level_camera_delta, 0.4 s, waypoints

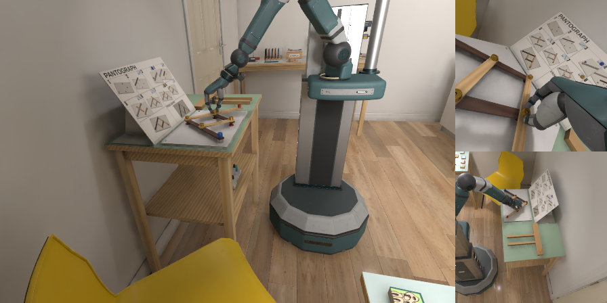R -80 321 1042, -6 100 -1, -99 -6 -16, 2, tips 9 34 124, 19 59 126, 6 44 70. Base. Camera 1174, -3 46 89, 100 7 0

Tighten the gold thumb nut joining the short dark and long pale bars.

R500501500500500500503t508496500i496503500m500500500 B500500500
